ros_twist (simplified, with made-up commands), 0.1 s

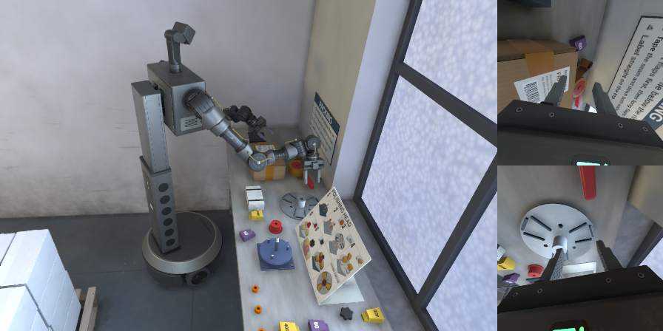R 533 -602 119, -11 -32 -94, 94 -34 0, 60. L 543 -173 176, 63 -39 -67, 57 -35 74, 50. Base. Camera -540 -1591 1186, 46 68 -57, 85 -53 4

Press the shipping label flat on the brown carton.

right_twist: {linear: {x: 0.000, y: 0.000, z: 0.000}, angular: {x: 0.00, y: 0.00, z: 0.00}}
right_gripper: {position: 0.060}
left_twist: {linear: {x: 0.002, y: 0.112, z: 0.097}, angular: {x: 0.00, y: 0.00, z: 0.00}}
left_gripper: {position: 0.050}
cmd_vel: {linear: {x: 0.000, y: 0.000}, angular: {z: 0.00}}
